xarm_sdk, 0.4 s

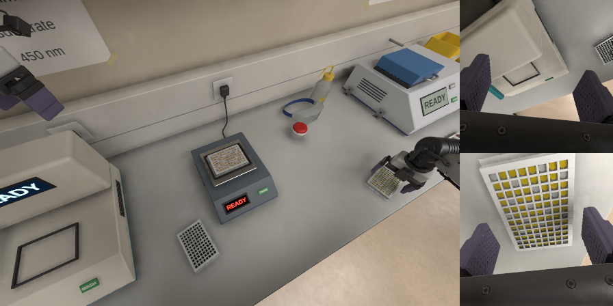R 637 -464 42, 0 0 -100, -58 -82 0, 94. L 378 463 380, 0 0 -100, 0 -100 0, 94. Base. Camera 228 19 608, 53 15 -84, 27 -96 0
right.set_servo_cartesian([637.1, -464.1, 42.1, -180.0, 0.3, -35.3])
right.set_gripper_position(849)
left.set_servo_cartesian([378.1, 462.8, 380.3, -180.0, 0.0, 0.1])
left.set_gripper_position(850)
base.move(0.0, 0.0, 0.0)

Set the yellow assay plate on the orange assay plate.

right.set_servo_cartesian([640.1, -467.3, 20.9, -179.9, 0.0, -36.1])
left.set_servo_cartesian([377.8, 462.8, 380.2, -180.0, 0.0, 0.1])
base.move(-0.1, 0.1, 0.0)
